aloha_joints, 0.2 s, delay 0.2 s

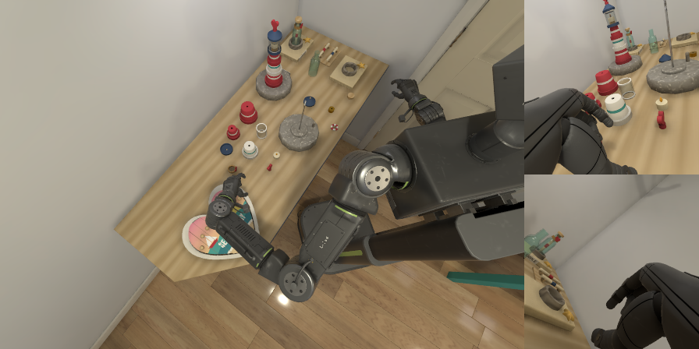R joints -14 19 -8 119 -10 -22 20, 499 -199 961, 71 2 -71, 70 17 70, 16, tips 13 20 104, 13 59 105, 6 37 62, -8 34 55, -18 33 50. L joints -56 33 57 100 113 -66 -50, 210 500 949, 16 -42 -89, -98 7 -20, 35, tips 12 -7 105, 12 -71 105, 6 -36 62, -8 -34 55, -18 -33 50. Torso joints 820. Base. Camera -71 466 1792, 34 -4 -94, -20 -98 -3
[-0.973, 0.573, 0.997, 1.743, 1.970, -1.159, -0.877, 0.43, 0.012, -0.007, 0.105, 0.012, -0.071, 0.105, 0.006, -0.036, 0.062, -0.008, -0.034, 0.055, -0.018, -0.033, 0.050, -0.243, 0.329, -0.143, 2.076, -0.172, -0.382, 0.342, 0.20, 0.013, 0.020, 0.104, 0.013, 0.059, 0.105, 0.006, 0.037, 0.062, -0.008, 0.034, 0.055, -0.018, 0.033, 0.050, 0.820, 0.000, 0.000, 0.000]

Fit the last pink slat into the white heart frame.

[-0.999, 0.647, 1.010, 2.049, 1.858, -1.193, -0.377, 0.43, 0.013, -0.007, 0.105, 0.012, -0.072, 0.105, 0.006, -0.036, 0.062, -0.008, -0.034, 0.055, -0.018, -0.033, 0.050, -0.243, 0.329, -0.144, 2.077, -0.172, -0.383, 0.342, 0.20, 0.013, 0.019, 0.104, 0.013, 0.059, 0.105, 0.006, 0.037, 0.063, -0.008, 0.034, 0.055, -0.018, 0.033, 0.051, 0.820, 0.000, 0.000, 0.000]
